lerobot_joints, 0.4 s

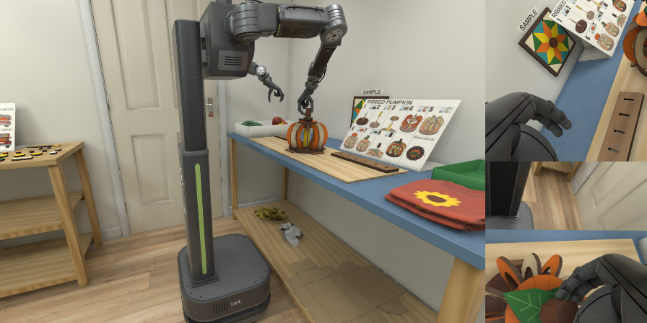R joints 94 11 -118 81 115 -59 -72, 483 0 1007, 25 -29 -93, -61 69 -38, 24, tips 12 21 104, 21 58 105, 5 58 105, -8 34 50, -18 34 45. L joints 106 81 -123 108 95 -36 -12, 483 349 1061, 0 0 -100, -83 56 0, 58, tips 13 -4 105, 20 -74 105, 5 -75 105, -9 -34 55, -18 -33 50. Torso joints 861. Base. Camera -242 -980 1088, 34 90 -28, 94 -35 -1
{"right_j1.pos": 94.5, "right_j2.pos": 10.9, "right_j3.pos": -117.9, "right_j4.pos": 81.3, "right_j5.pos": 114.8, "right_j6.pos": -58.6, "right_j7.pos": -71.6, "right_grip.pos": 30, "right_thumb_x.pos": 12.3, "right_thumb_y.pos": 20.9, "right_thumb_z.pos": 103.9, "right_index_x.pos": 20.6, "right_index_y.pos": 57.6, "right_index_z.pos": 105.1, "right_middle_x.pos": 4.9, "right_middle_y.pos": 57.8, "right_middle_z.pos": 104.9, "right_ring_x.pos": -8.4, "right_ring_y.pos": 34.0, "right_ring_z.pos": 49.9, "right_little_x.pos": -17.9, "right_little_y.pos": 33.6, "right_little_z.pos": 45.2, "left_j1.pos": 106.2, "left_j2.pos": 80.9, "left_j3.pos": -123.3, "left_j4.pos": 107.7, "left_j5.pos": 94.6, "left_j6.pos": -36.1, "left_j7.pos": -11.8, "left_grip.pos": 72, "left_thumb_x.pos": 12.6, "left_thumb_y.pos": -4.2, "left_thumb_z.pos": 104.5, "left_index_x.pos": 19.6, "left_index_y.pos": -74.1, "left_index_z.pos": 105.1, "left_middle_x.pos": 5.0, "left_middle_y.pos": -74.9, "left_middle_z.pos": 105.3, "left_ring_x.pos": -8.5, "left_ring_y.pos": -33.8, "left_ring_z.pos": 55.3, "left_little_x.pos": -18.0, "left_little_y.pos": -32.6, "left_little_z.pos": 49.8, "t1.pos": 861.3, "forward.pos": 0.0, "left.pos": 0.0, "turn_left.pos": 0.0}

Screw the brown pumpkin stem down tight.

{"right_j1.pos": 99.8, "right_j2.pos": 12.5, "right_j3.pos": -124.8, "right_j4.pos": 88.8, "right_j5.pos": 102.1, "right_j6.pos": -43.3, "right_j7.pos": -0.4, "right_grip.pos": 12, "right_thumb_x.pos": 15.0, "right_thumb_y.pos": 37.7, "right_thumb_z.pos": 99.0, "right_index_x.pos": 19.2, "right_index_y.pos": 48.9, "right_index_z.pos": 103.0, "right_middle_x.pos": 4.7, "right_middle_y.pos": 48.9, "right_middle_z.pos": 101.9, "right_ring_x.pos": -8.3, "right_ring_y.pos": 35.0, "right_ring_z.pos": 47.9, "right_little_x.pos": -17.9, "right_little_y.pos": 34.6, "right_little_z.pos": 43.2, "left_j1.pos": 106.2, "left_j2.pos": 80.9, "left_j3.pos": -123.3, "left_j4.pos": 107.6, "left_j5.pos": 94.7, "left_j6.pos": -36.1, "left_j7.pos": -11.9, "left_grip.pos": 72, "left_thumb_x.pos": 12.6, "left_thumb_y.pos": -3.4, "left_thumb_z.pos": 104.7, "left_index_x.pos": 19.5, "left_index_y.pos": -74.0, "left_index_z.pos": 105.0, "left_middle_x.pos": 4.9, "left_middle_y.pos": -74.9, "left_middle_z.pos": 105.4, "left_ring_x.pos": -8.6, "left_ring_y.pos": -33.8, "left_ring_z.pos": 54.5, "left_little_x.pos": -17.6, "left_little_y.pos": -32.5, "left_little_z.pos": 49.2, "t1.pos": 861.1, "forward.pos": 0.0, "left.pos": 0.2, "turn_left.pos": 0.0}
